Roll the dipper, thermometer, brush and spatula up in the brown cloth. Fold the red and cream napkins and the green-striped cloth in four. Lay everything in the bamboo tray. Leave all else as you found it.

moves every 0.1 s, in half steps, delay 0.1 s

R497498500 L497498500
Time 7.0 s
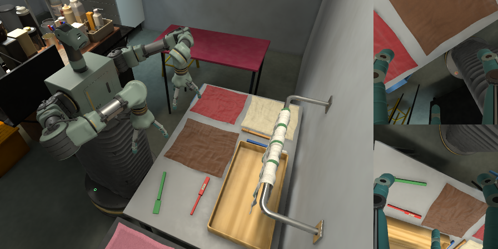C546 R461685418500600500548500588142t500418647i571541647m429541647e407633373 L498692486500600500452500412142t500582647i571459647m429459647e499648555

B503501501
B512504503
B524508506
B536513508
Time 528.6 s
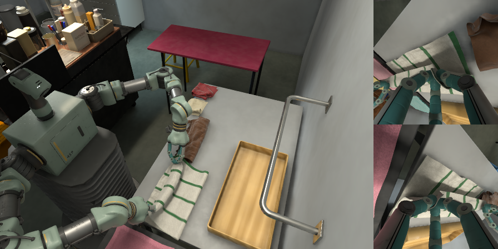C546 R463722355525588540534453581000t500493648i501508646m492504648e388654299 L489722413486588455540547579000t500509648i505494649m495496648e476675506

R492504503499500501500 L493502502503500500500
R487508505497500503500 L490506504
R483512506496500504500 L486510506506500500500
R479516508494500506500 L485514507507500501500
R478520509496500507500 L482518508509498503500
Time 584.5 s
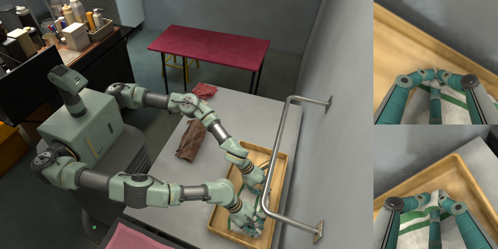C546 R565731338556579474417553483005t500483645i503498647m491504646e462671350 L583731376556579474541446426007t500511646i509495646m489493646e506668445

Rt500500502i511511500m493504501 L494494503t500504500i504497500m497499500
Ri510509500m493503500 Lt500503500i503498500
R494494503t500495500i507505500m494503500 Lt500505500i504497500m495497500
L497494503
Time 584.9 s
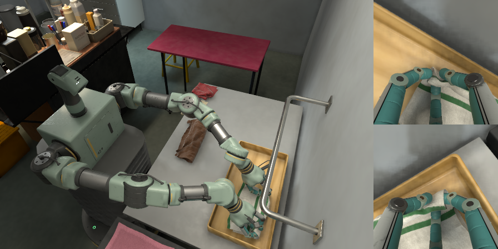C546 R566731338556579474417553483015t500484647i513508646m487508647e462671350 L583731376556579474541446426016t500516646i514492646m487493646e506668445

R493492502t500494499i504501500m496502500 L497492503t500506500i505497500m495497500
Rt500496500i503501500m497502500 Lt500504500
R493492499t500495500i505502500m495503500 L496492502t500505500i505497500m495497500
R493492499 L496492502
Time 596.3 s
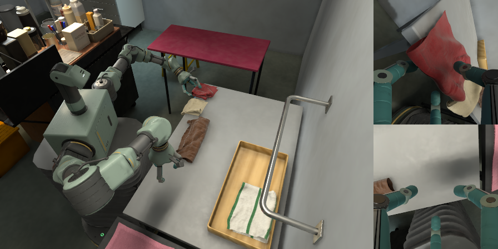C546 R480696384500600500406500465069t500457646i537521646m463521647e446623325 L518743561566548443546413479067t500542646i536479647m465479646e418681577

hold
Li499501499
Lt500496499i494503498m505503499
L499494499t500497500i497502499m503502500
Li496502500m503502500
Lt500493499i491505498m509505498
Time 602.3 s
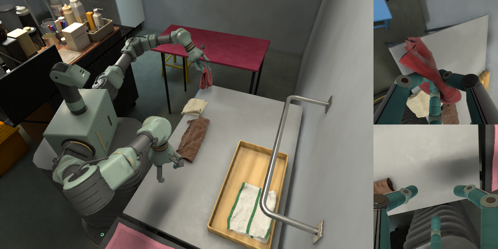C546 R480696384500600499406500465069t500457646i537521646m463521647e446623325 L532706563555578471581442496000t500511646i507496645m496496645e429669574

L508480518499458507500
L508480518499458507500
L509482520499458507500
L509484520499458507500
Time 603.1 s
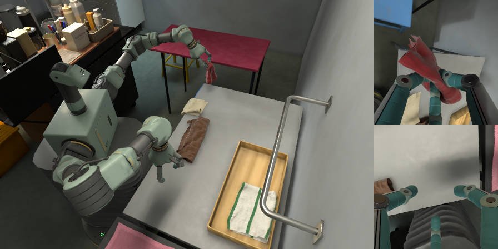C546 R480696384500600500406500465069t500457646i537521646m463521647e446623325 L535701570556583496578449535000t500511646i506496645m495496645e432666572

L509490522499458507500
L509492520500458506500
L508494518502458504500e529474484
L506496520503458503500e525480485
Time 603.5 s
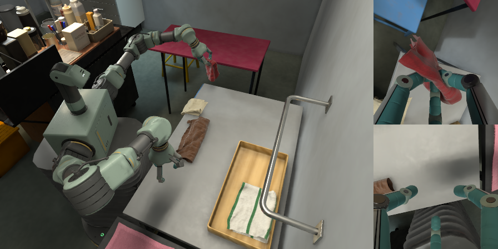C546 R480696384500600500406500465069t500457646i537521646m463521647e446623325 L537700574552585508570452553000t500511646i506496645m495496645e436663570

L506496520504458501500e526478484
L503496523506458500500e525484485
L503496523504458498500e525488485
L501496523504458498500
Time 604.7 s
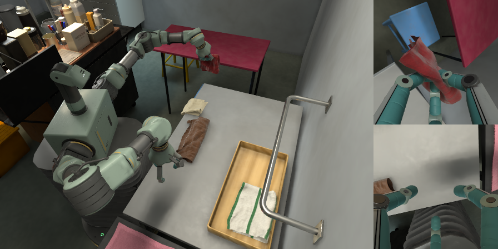C546 R480696384500600500406500465069t500457646i537521646m463521647e446623325 L538700587534583544520448583000t500511646i506496645m495496645e447657564

L492498528507458498500
L491498530504458498500
L488498530504458498500
L488500530504458498500
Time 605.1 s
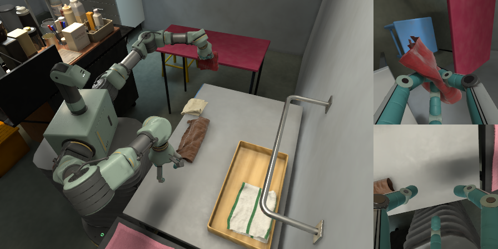C546 R480696384500600500406500465069t500457646i537521646m463521647e446623325 L536701592523582553501445584000t500511646i506496645m495496645e452656560

L488500530504460498500
L491498527504462498500
L491498524504468498500
L492498517504474498500
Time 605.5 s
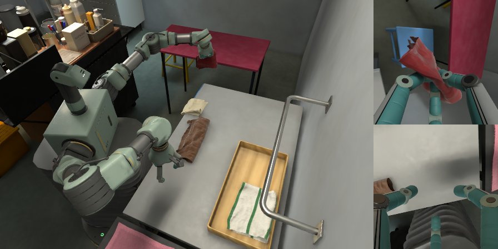C546 R480696384500600500406500465069t500457646i537521646m463521647e446623325 L535701598511581558481444581000t500511646i506496645m495496645e458655556

L492498514503480500500
hold
hold
hold
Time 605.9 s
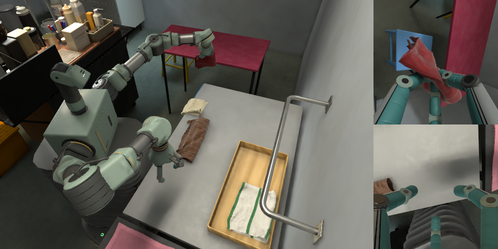C546 R480696384500600500406500465069t500457646i537521646m463521647e446623325 L534701601503580560471443577000t500511646i506496645m495496645e462656553

hold
hold
hold
hold
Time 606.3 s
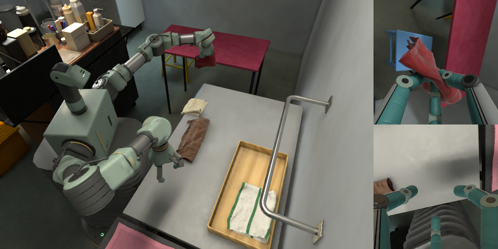C546 R480696384500600500406500465069t500457646i537521646m463521647e446623325 L534701601503580560471443577000t500511646i506496645m495496645e462656553

hold
hold
B500500497
B500500489
L497496497 B500500477
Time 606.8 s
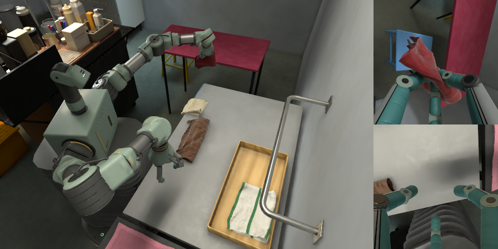C546 R480696384500600499406500466069t500457646i537521646m463521647e445623325 L534702600503580560471443577000t500511646i506496645m495496645e462656553

B500499464
R498498496 B501499453
B501499443
B501499435
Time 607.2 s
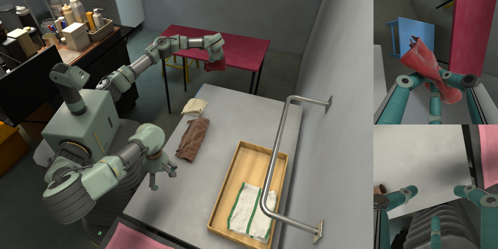C546 R475696374500600500403500476069t500457646i537521646m463521647e436623320 L551701584509580560479443579000t500511646i506496645m495496645e473656545

B500499427
B500499421
B500499417
B501499415
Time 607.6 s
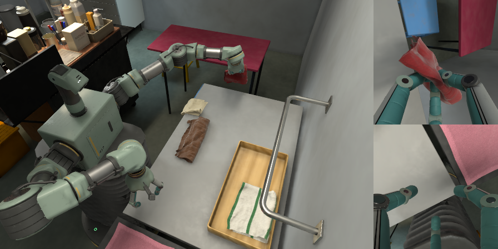C546 R461696358500600500400500496069t500457646i537521646m463521647e413623312 L579702547521580557496443582000t500511646i506496645m495496645e493656527

B501499414
B501499415
B500498418
B500498424
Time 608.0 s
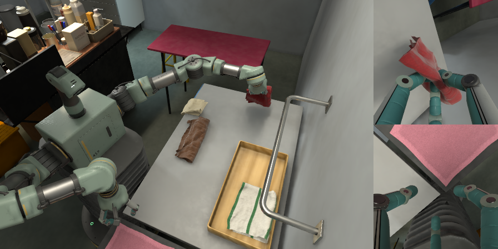C546 R442696342500600500402500520069t500457646i537521646m463521647e384623310 L601702499534580550515443581000t500511646i506496645m495496645e512656499

B500499430
B501500439
B501499448
B500499459
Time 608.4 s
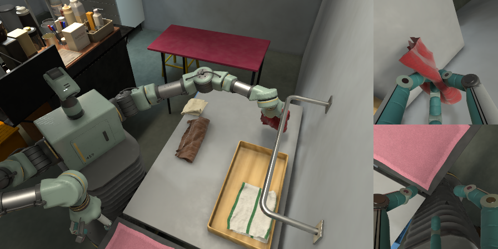C546 R423696334500600500407500538069t500457646i537521646m463521647e360623313 L609701458543580543530443576000t500511646i506496645m495496645e523656473

B500499470
B500500482
hold
hold
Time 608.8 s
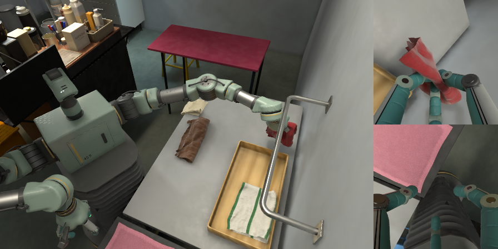C546 R416696331500600500410500545069t500457646i537521646m463521647e349623316 L610701440546580540536443574000t500511646i506496645m495496645e526656460

hold
hold
hold
hold
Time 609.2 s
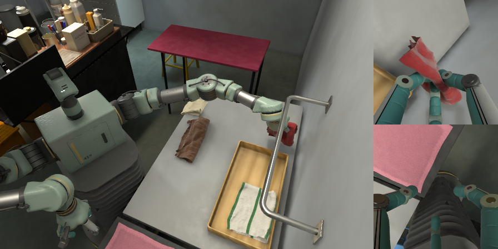C546 R416696331500600500410500544069t500457646i537521646m463521647e349623316 L610702441546580539536443574000t500511646i506496645m495496645e526656460

hold
hold
hold
hold
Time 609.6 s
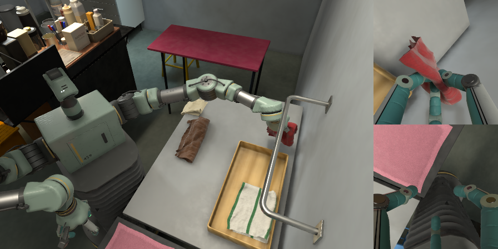C546 R416696331500600500410500544069t500457646i537521646m463521647e349623316 L610702441546580539536443574000t500511646i506496645m495496645e526656460

hold
hold
L493502502
L487510502
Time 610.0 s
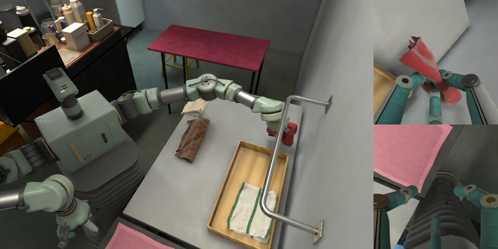C546 R416696331500600500410500544069t500457646i537521646m463521647e349623316 L610702441546580539536443574000t500511646i506496645m495496645e526656460

L482520502500498500500
L477528498
L474532495500496500500
L471532489
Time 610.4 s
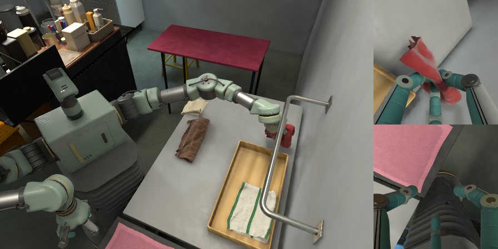C546 R416696331500600500410500544069t500457646i537521646m463521647e349623316 L608705441546580540535443574000t500511646i506496645m495496645e526657462

L471526478501498499500
L469518468
L469512457500500497500
L466508449500500497500
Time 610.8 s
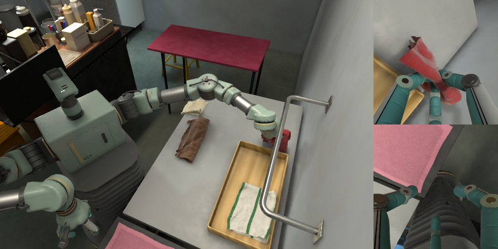C546 R416696331500600500410500544069t500457646i537521646m463521647e349623316 L604710437546579541534442574000t500511646i506496645m495496645e527658463

L467508444501500496500
L467508444
L469508446501500496500
L469508446
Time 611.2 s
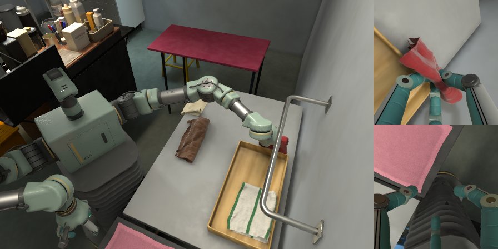C546 R416696331500600500410500544069t500457646i537521646m463521647e349623316 L599712429547578541533441574000t500511646i506496645m495496645e527658460

L470508447501500496500
L470508447501500496500
L472508448501500496500
L472508448501500496500
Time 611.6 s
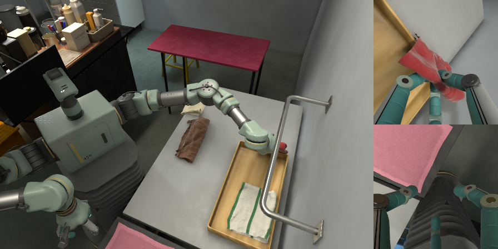C546 R416696331500600500410500544069t500457646i537521646m463521647e349623316 L595714420549577542532440573000t500511646i506496645m495496645e527658454

L472506448501500496500
L472506448501500496500
L472506448
L472508448498500496500
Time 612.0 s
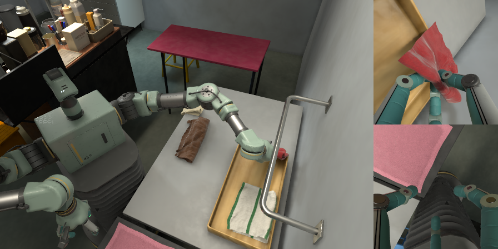C546 R416696331500600500410500544069t500457646i537521646m463521647e349623316 L591715412551575542530439573000t500511646i506496645m495496645e526659448

L472508448
L470508447498500496500
L472506448
L473504447498500496500
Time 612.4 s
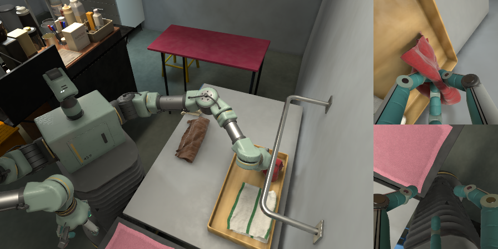C546 R416696331500600500410500544069t500457646i537521646m463521647e349623316 L587717403552574542529438573000t500511646i506496645m495496645e525659442

L473500447
L473498447
L472496448499500499500
L473494450497500497500
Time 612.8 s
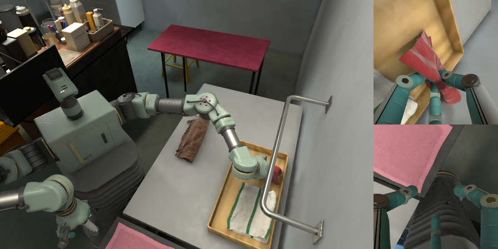C546 R416696331500600500410500544069t500457646i537521646m463521647e349623316 L583718394553574542528438574000t500511646i506496645m495496645e524660435

L473494453
L478492460
L482492469
L485492478
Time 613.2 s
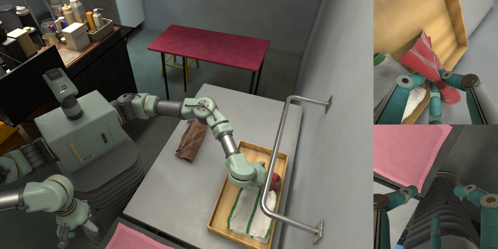C546 R416696331500600500410500544069t500457646i537521646m463521647e349623316 L580717387554574541527439574000t500511646i506496645m495496645e522660428

L490494488
L494496494
hold
hold
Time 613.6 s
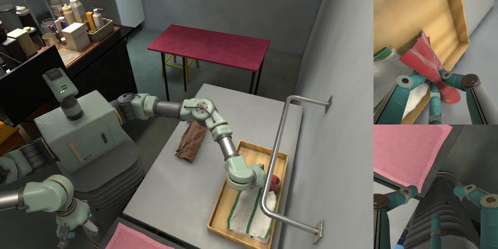C546 R416696331500600500410500544069t500457646i537521646m463521647e349623316 L578717384554574541527439574000t500511646i506496645m495496645e521660425

hold
L499496501501500499500
L499492501
L499486501
L497476500501500499500
L497468500
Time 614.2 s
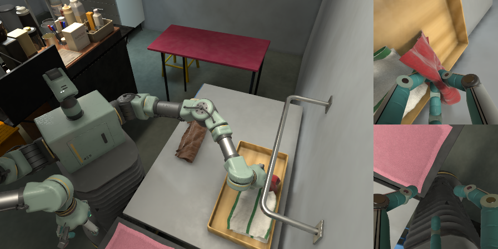C546 R416696331500600500410500544069t500457646i537521646m463521647e349623316 L579716384554573541527438574000t500511646i506496645m495496645e521659425

L494462497503500497500
L496458496
L491464492503498497500
L491474489503498497500
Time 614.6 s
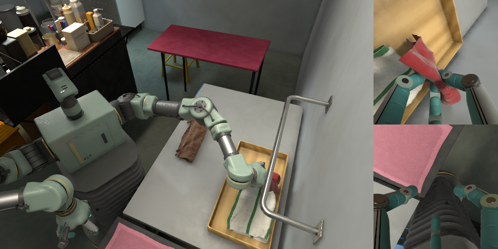C546 R416696331500600500410500544069t500457646i537521646m463521647e349623316 L578711384555572542526437573000t500511646i506496645m495496645e520657424

L487486482
L484494474501500496500
L479498464
L475500457498500496500
